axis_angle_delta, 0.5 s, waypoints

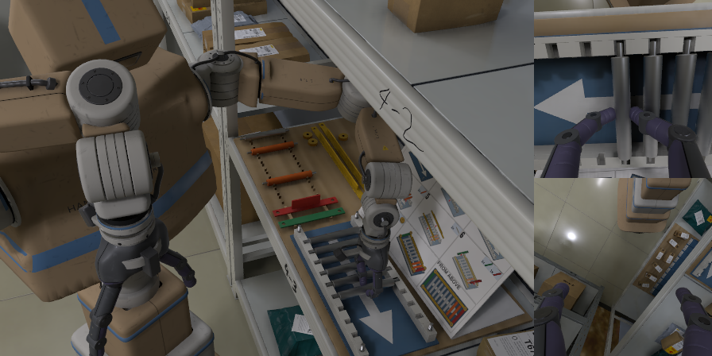R 368 -179 453, 0 0 -100, 0 100 0, 126, tips 0 -74 146, 0 74 147. L 392 354 47, 1 0 -100, -87 49 -1, 13, tips 0 15 145, 0 -15 146. Base. Camera 783 -410 1046, -52 57 -64, 74 67 0

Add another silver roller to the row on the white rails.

right position: 0.0 0.0 0.0
left position: 0.0 0.0 -0.3; rotation: -0.08 -0.97 -0.25 0.1; gripper: 0.0; thumb: 0.0 0.1 0.0; index: 0.0 -0.1 0.0
